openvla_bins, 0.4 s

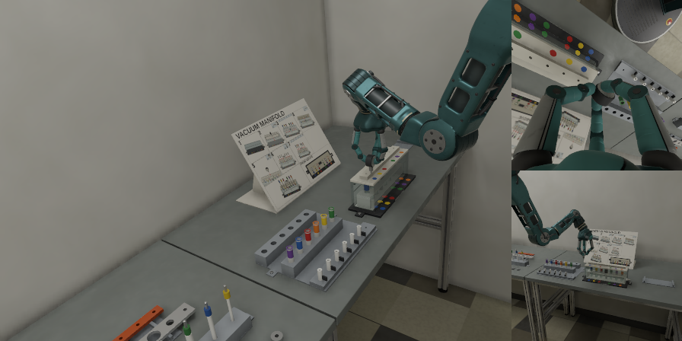R 339 -37 1131, 14 90 41, -63 40 -66, 12, tips 0 -11 149, 14 8 151, -14 8 151. Base. Camera 674, -15 -90 -41

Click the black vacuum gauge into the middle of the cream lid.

157 88 180 128 128 128 0 128 128 128 127 129 128 128 128 128 128 128 128
